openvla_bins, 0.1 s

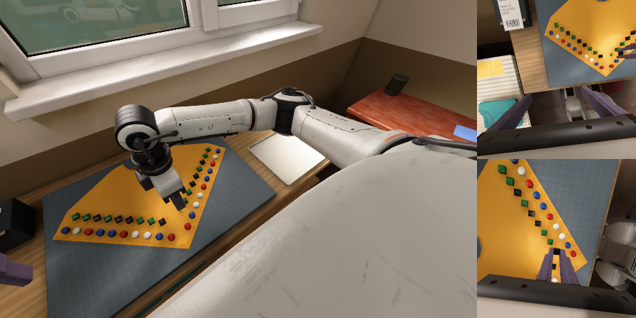R -164 118 493, 1 65 76, 60 60 -52, 15. L -346 186 213, 0 65 76, 80 -46 40, 128. Base. Camera 1323, 0 -65 -76

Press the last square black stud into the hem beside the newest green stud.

128 128 128 128 127 128 1 128 128 128 128 128 128 255 128 128 128
